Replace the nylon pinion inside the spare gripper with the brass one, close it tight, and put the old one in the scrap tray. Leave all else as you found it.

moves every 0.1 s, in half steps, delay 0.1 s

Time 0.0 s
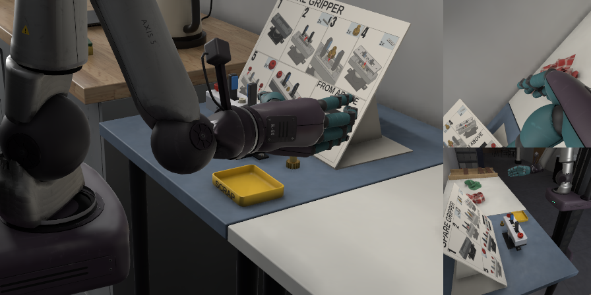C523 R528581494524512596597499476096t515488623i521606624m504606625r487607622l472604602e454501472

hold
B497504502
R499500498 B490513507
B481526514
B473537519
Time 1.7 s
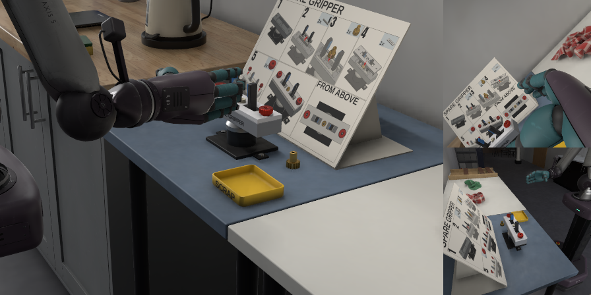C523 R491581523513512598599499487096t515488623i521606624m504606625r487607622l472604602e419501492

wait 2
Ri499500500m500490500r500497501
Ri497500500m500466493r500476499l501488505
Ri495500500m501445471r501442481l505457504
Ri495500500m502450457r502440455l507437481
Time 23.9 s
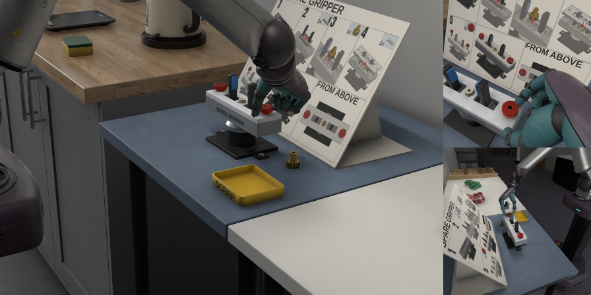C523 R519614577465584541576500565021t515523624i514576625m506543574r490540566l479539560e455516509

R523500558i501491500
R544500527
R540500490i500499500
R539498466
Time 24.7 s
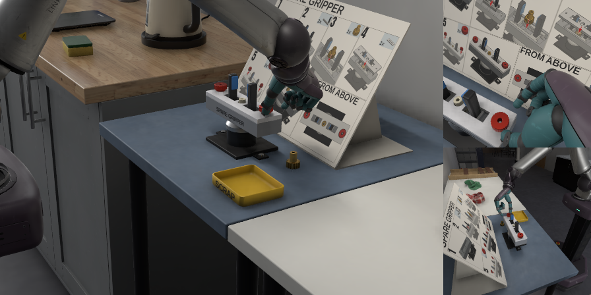C523 R526614578465584541576500565021t515521625i515570625m506543574r490540566l479539560e459520512

R457496507t500501500
R459500531
R455500535
R481500549t500499500
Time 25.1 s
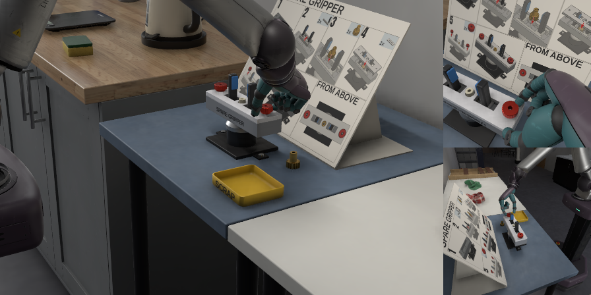C523 R520614577465584541576500565021t515523624i514576626m506543574r490540566l479539560e455516510

R522500556i501492499
R543500528i500494499e531528518
R540500490i500499500e526518499
R540498467
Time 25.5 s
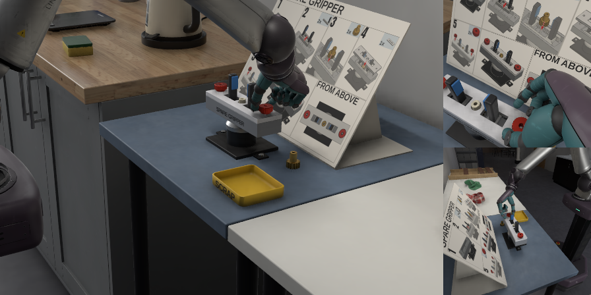C523 R521614585464584541575500566020t515522624i515570625m506543574r490540566l479539560e456518513

R542496462t499502500
R512498452t499505499
R469500444t500506499
R451498468t500503500
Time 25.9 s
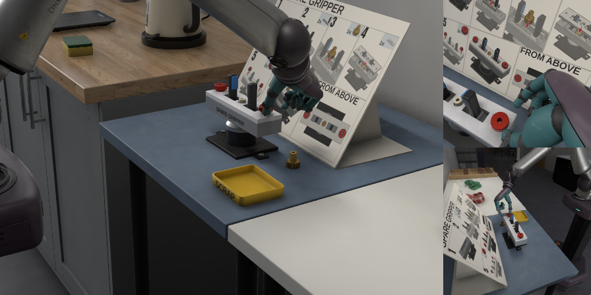C523 R526614578464584541576500566020t515522624i515571625m506543574r490540566l479539560e459520511

R456496506t500500501
R458498529t500499500
R454500533t500499500
R470500530
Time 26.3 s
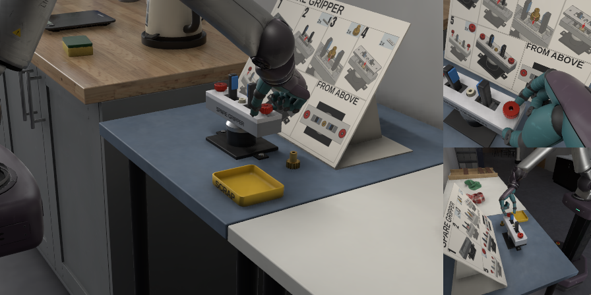C523 R519614578465584541576500565022t515523624i514577626m506543574r490540566l479539560e455516510

R503500525i501492499
R529500508i500492499
R534500492i500496500e524516499
R523500484i499500500
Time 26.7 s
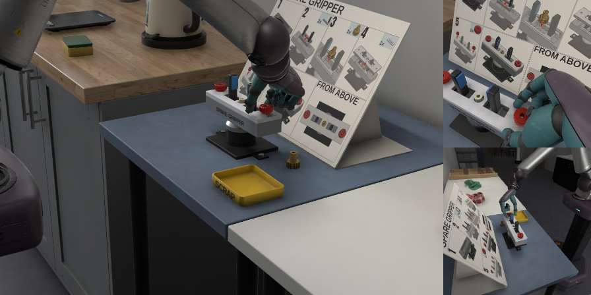C523 R519614581465584541576500566019t515523624i515569625m506543574r490540566l479539560e455517512

Ri500502500
R504498494
hold
hold
hold
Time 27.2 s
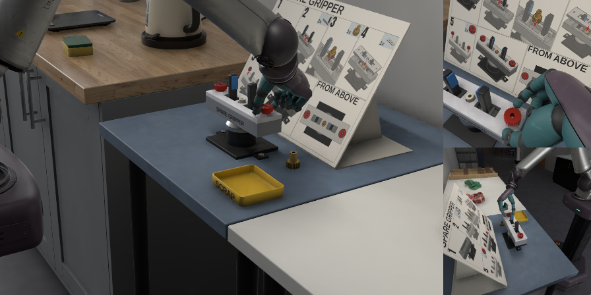C523 R521614580465584541576500566019t515523624i515570625m506543574r490540566l479539560e457518511

R499498498500498500500t500505500i499496500
R499498498500494500500
R500498500500490500500t500505500i500496500
R500498500500486500500t500505500i500495500
R500498500500482500500t500504500
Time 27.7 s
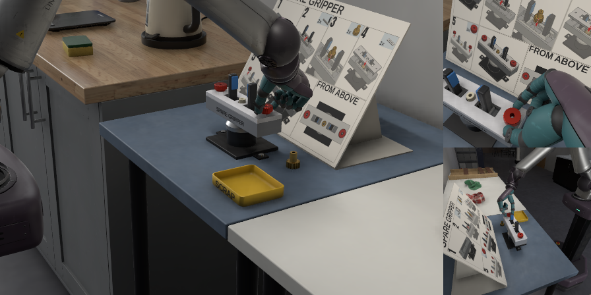C523 R521614580464584540574500567013t515527624i515567625m506543574r490540566l479539560e457518511

R500498500500480500500t500500499i500499500
R500490500500484500500t500505498i501495498m500500499r500500499l500500499
R499484498t501510497i502489497m500500497r500500497l500500497
R499478498t501514496i502486496l501500497
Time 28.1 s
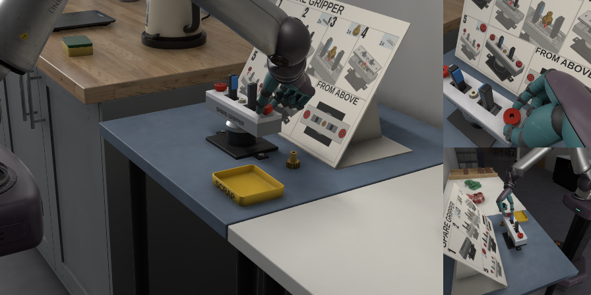C523 R521614580460584536567500574011t515528624i515566625m506543574r490540566l479539559e460520511

R499478498m500500497r500500497
R499484498m500500497r500500497l501501498
R499490498m500500497l500500498
Rm500500497r500500497l500500498
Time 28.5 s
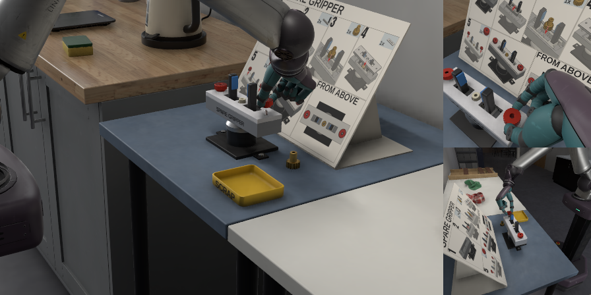C523 R521610580459584535566500575010t515529624i515564625m507544570r490540562l479539556e459519511

Rm500500497r500500497l500500498
hold
Rm500500497r500501497l500501498
R500494496
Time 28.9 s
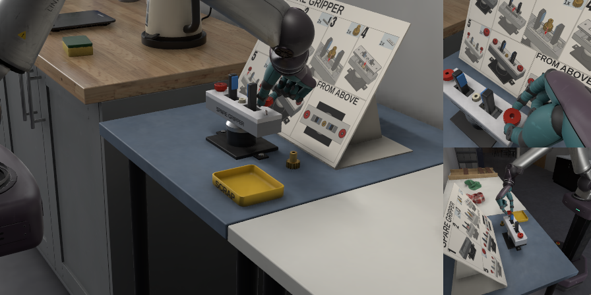C523 R521610580459584535566500575010t515529624i515564625m507544567r490540559l479540553e458519511

R504488489502502499500m500500497l500501498
R515496471503508501500t502513497m500501498r499501499
R528514447503514501500
R540542427503522501500
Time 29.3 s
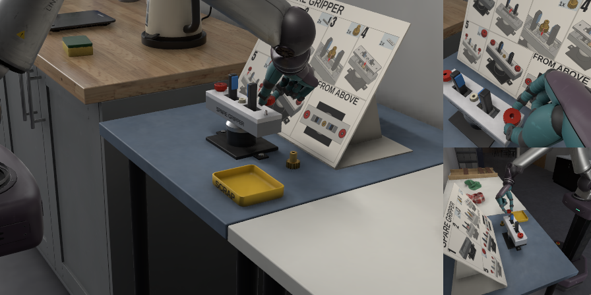C523 R523609578460584537567500574010t515529624i515564625m507544563r490541557l478541551e458519511

R546568416504530500500r500502499l500501500e535522463
R544586417504532500500e543530459
R540596425504532500500e547536460
R531594441504530500500
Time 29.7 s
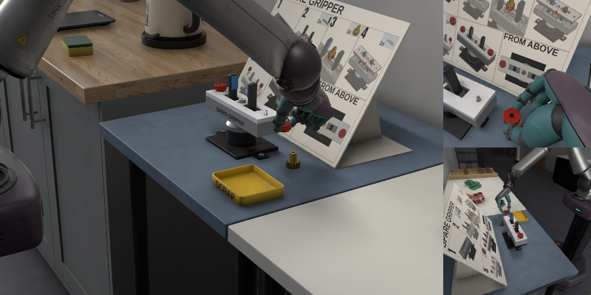C523 R530620565466583544578498563010t516530624i515564625m507545563r490543556l478542551e463521506

R519586457503524501500
R509570473502516499500
R502554486500510500500
R499538494
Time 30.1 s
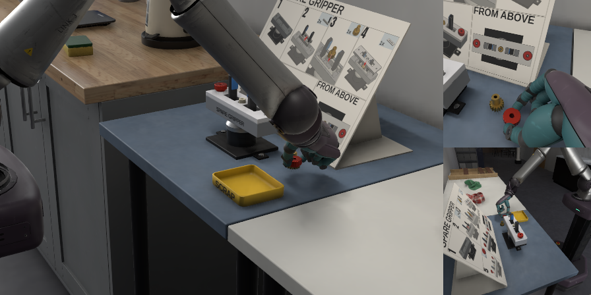C523 R534633559471582550585498553010t516530624i515564625m507545563r490543556l478542551e469527501

R499526498
R500518500
hold
hold
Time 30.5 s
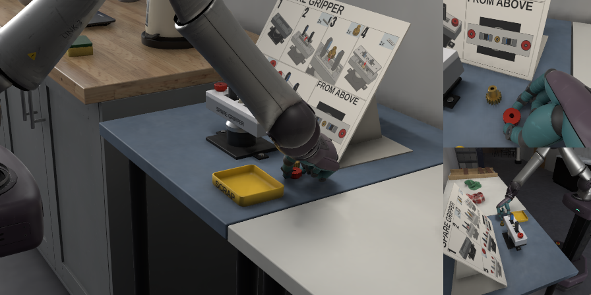C523 R534638559472582550586498551010t516530624i515564625m507545563r490543556l478542551e472530501

hold
Rt500513496
hold
hold
R497500499
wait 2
Rt500510497i502490497
R497498499t500503499i501497499
Rt500499500i500501500
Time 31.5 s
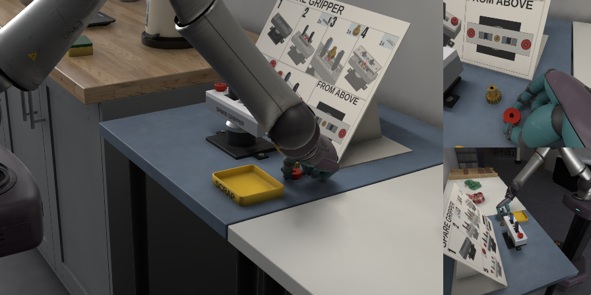C523 R534638559472582550586498551010t516530624i515565625m507545563r490543556l478542551e472530501

Rt500497500i500503500
Rt500495500i500504500
Rt500491500i500507500m500499505r500498503l501498502
Rt500493500i500505500m500500506r500499503l500499502
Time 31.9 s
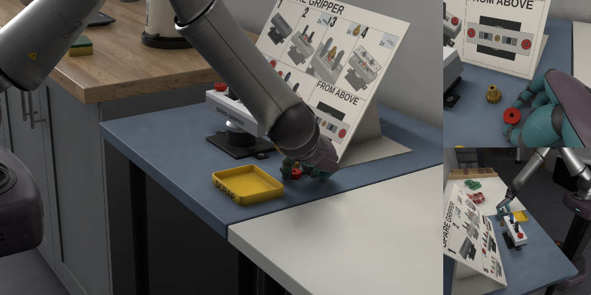C523 R534638559472582550586498551014t516527624i515568625m507545563r490543556l478542551e472530501

Rm500500506r500498506l501498505
R500496500m499500506r500499504l500499503
R500486500m499499505r500500502
R498470501499500498500r500500502l501499503
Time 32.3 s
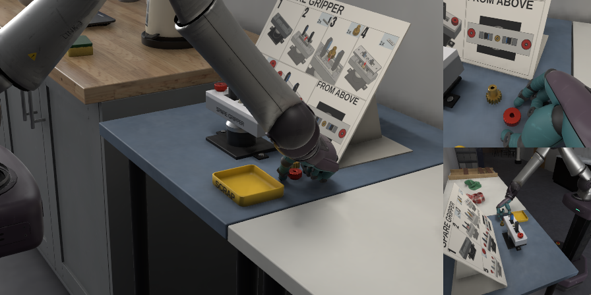C523 R534638559472582550586498551023t516520624i515573625m507544570r490541561l479540555e472530501

R494444505495498494500m500500502r500500502
R488418512488494488500
R479398530480490481500r500500502l500500502
R469388546473488475500r500500502e404426540
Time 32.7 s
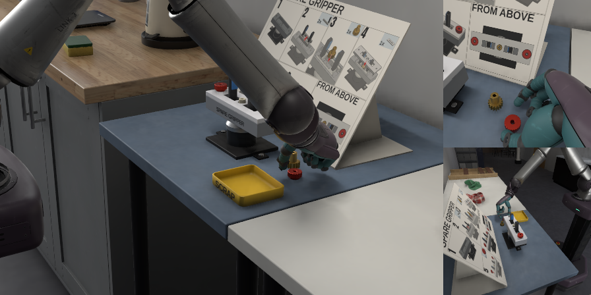C523 R534631559474584548585497552023t516520624i515573625m506543574r490541564l479539558e468525502

R460392564466486472500e396432548
R453404574464484471500r500499501
R449420578462482472500
R448432581462482472500
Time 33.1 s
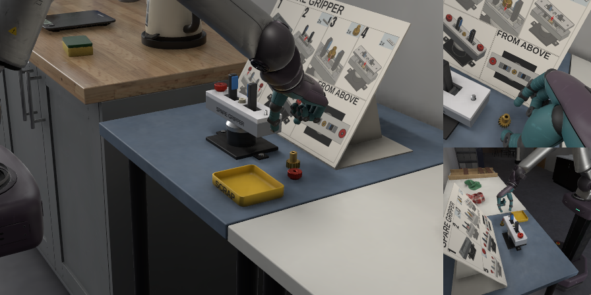C523 R529615568483594531581495559023t516520624i515573625m506543574r490541566l479539560e452514510

R447442583462482472500
R445448584462482472500e405488579
R443456585463482469500e403498589
R442460588465482468500e397506594
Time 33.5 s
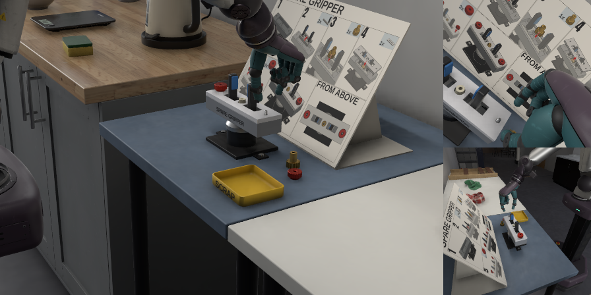C523 R521606580496600509573497568023t516520624i515573625m506543574r490540566l479539560e437510521

R439466589466482466500e393516596
R438474592467482465500e388528599
R435480596468482462500e381542602
R432488599470484461500e373560606
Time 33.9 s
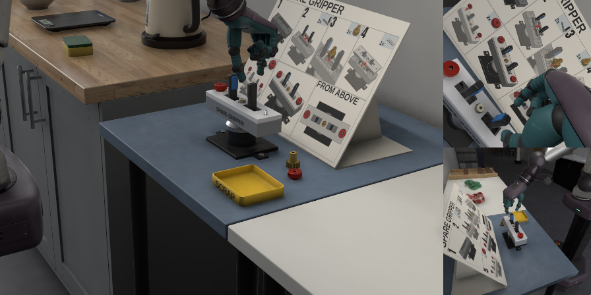C523 R513601594513599490566499575023t516520624i515573625m506543574r490540566l479539560e421512536

R431504600473484462500e369580610
R432520597475484463500e369602610
R443540579479486470500e388608599
R457550558482490477500e413604582
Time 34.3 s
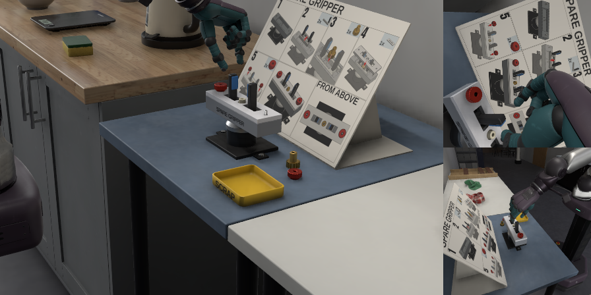C523 R503601609534591476559499581023t516520624i515573625m506543574r490540566l479539560e401523553

R475550532489494486500e444582558
R487540515491496491500e465560539
R494524505
hold
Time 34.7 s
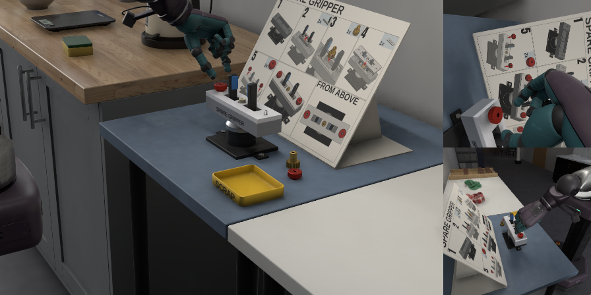C523 R499608617544585471555500583023t516520624i515573625m506543574r490540566l479539560e390537564

hold
hold
hold
R500506496t500501500i500499500
R502512495502500499500t500506499i500494499m500500499r500500499l500501499e495514507
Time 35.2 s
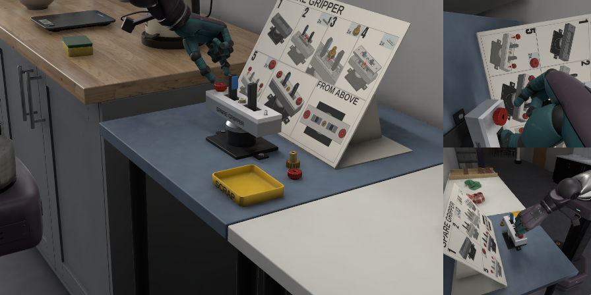C523 R498609617545584470555500584023t516520624i515573625m506543574r490540566l479539560e389539565

R502518495t500501500i500499500m500500501r499500500l500501500e493520512
R500520496t500506499i500494499m500500499r500500499l500500499e491524513
R498520496t500500501i500500501m500500501r500500501l500500501
R502516495t500505499i500494499m500500498r500500499l500500499
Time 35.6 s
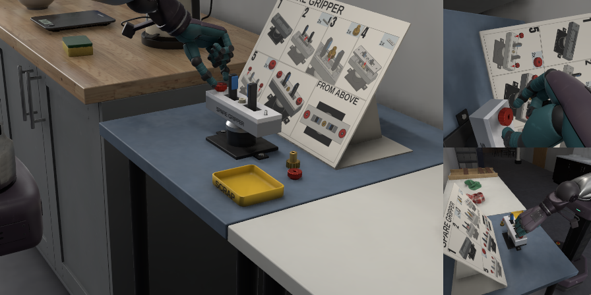C523 R498613617546584471555500584017t516524623i516569625m506543574r490540565l478539559e388541567

R512510488t500500501i500499500m500500501r500500501l501500500e503516510
R521504479t499498501i499502501l501500500e510506506
R513502463i499504501e505490496
R497498457e495478485
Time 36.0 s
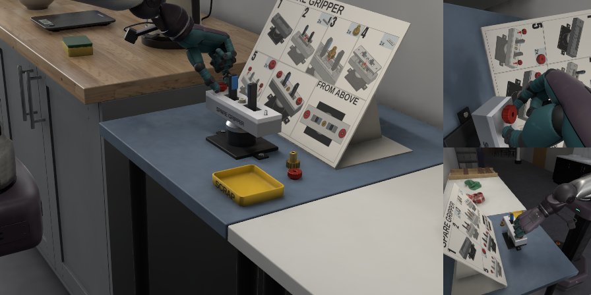C523 R500615615546584470555500584017t515524624i515570625m506543574r490540566l479539559e388543568

R481498480500500500500e482492491
R473498513e475516503
R459498524e462524505
R450498524i501496500
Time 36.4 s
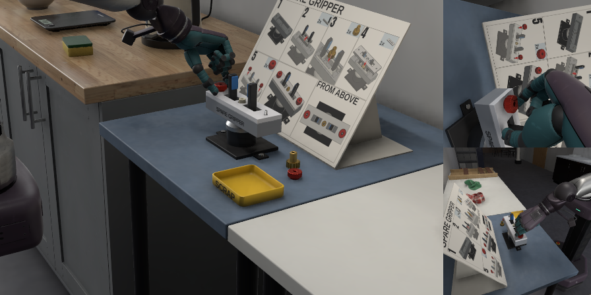C523 R499614613546584470555499583021t515523625i514575626m506543574r490540566l479539559e387541566

R473498542i502493499
R510498557i502490499
R536498538
R542500500i499500500
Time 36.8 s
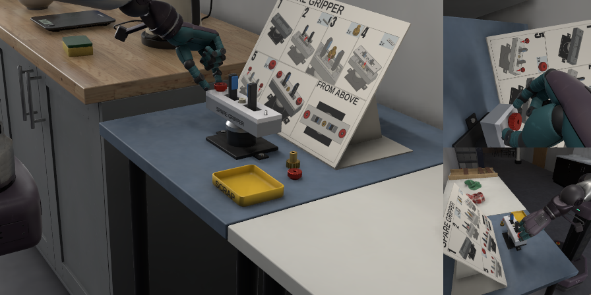C523 R495614620546584470555500584019t515523625i516569625m506543574r490540566l479539559e384546569

R547498477i499502500
R551496473e544482499
R527500454t496504499e522466485
R489498436t496507499e486452467
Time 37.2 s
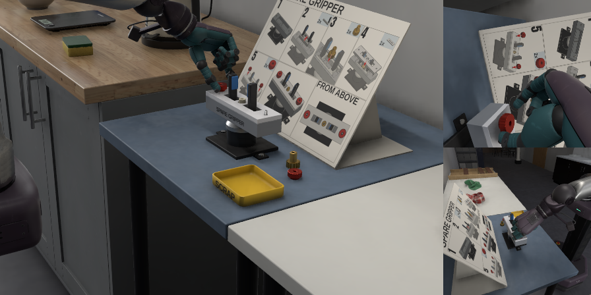C523 R503614618545584470555500583024t516517625i515570625m506543574r490540566l479539559e390546570

R461498457t499505499e465470473
R455496495t500501500e460502490
R452498516t501499500e455520499
R449500523e453524500
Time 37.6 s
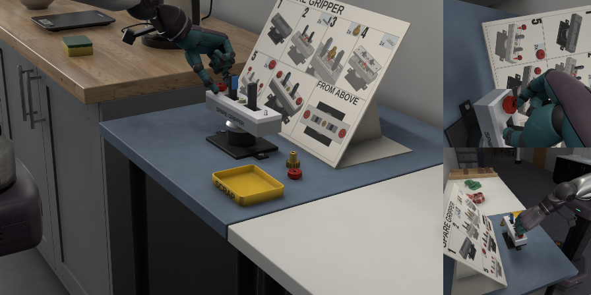C523 R499614613546584471555499583020t514524624i514574626m506543574r490540566l479539559e387541567

R472500543i502495499e480534514
R510498557i502491499e519544531
R536498538e537528526
R544500499i499499500e537500511
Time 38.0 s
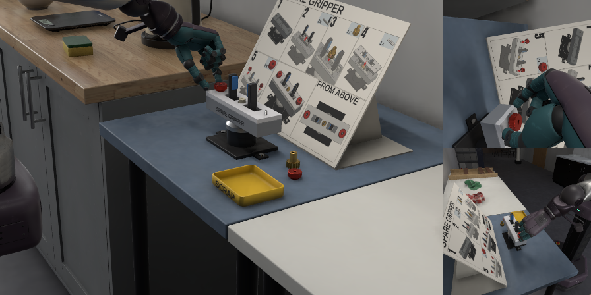C523 R495614620546584470555500584019t515523624i516570625m506543574r490540566l479539559e384546568

R547498477e539486503
R550496471e541484502
R526500452t496504500e518472487
R489498436t496507499i500501500e485456469
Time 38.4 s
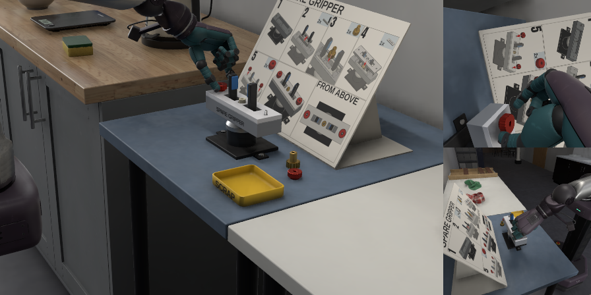C523 R503614618545584470555500583024t517517625i515570625m506543574r490540566l479539559e390546570

R461498457e465472474
R455496495t500501500e460502490
R452498516e457520499
R449502523t501499500i501497500e455524499
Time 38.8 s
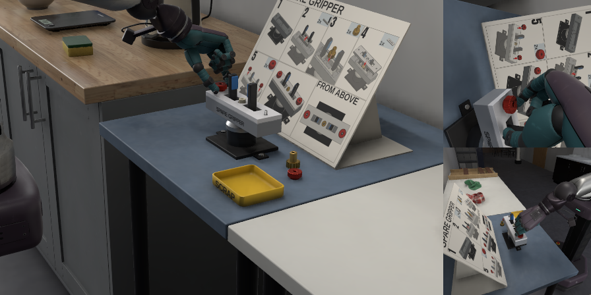C523 R499614613546584471555499583020t514523624i514574625m506543574r490540566l479539559e387541567

R473500542i501494500e480534514
R510498557i502491500e517544532
R536498538e535528527
R542500500i500499500e537502511
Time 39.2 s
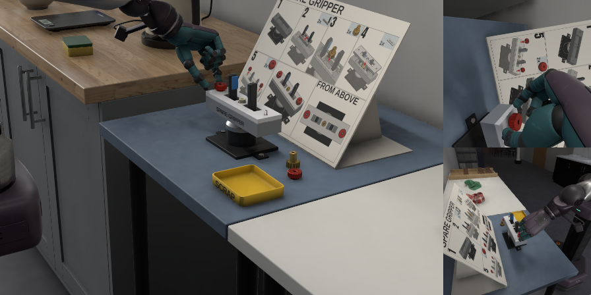C523 R495614620546584470555500584019t515523624i516570626m506543574r490540566l479539559e383546568

R547498477e539486503
R554496478i499502500e546488504
R549498487t496503500
Rt496508500
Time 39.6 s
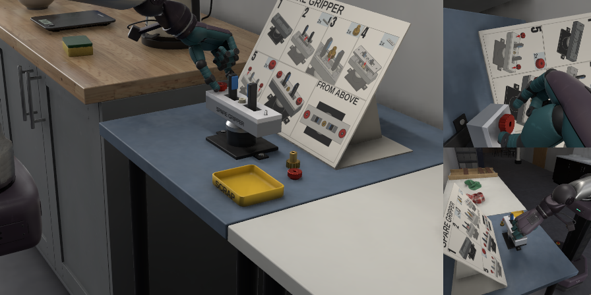C523 R503614619545584470555500583026t517516625i515570626m506543574r490540566l479539559e390546570

R512498501t498509500
hold
Rt501505499
hold
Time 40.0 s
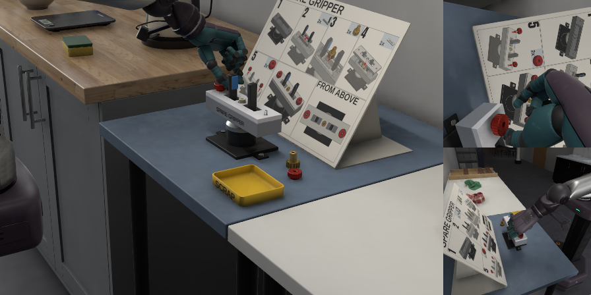C523 R506614619546584470555500584018t513524625i515571626m506543574r490540566l479539559e393546571

R487498477t502502499
R464498444
R450496442t503499500
R451496477t502498501
R453498509t501497501
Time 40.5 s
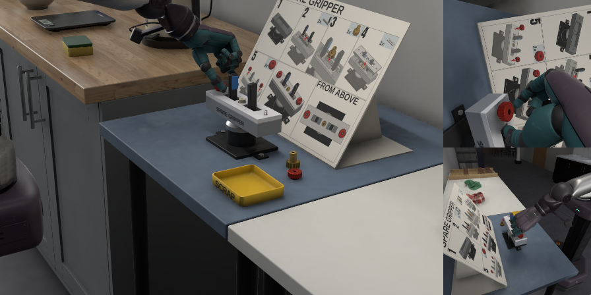C523 R501614613546584471555500584016t515526624i515571626m506543574r490540566l479539559e389542567

R447500519i500498499e453522498
R458500529i501495499e467526505
R495498554i502492499e505540524
R529498550i501492499e534538533
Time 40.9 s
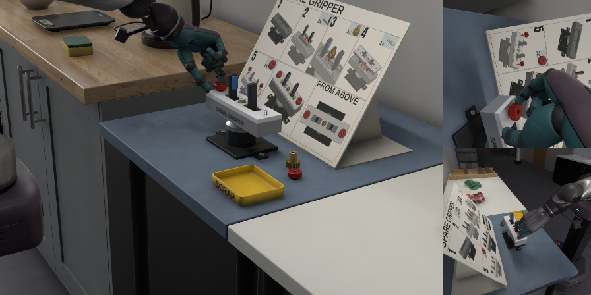C523 R494614616546584471555500584021t515524625i514576626m506543574r490540566l479539559e382544567

R542500518i500498500e538514519
R544500485i500501500e537492507
R550496476e544486503
R541498465t496501499e531478496
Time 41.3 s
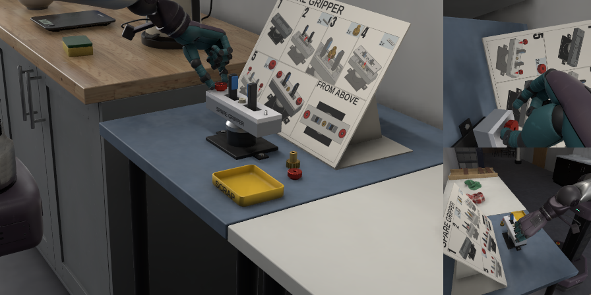C523 R498614621545584470555500584020t518522625i515570625m506543574r490540566l479539559e387547570

R508500438t494505499i499500500e500460478
R475500443t495508498e472462469
R457498476t499503499e461488483
R453498509t501500500e461514497
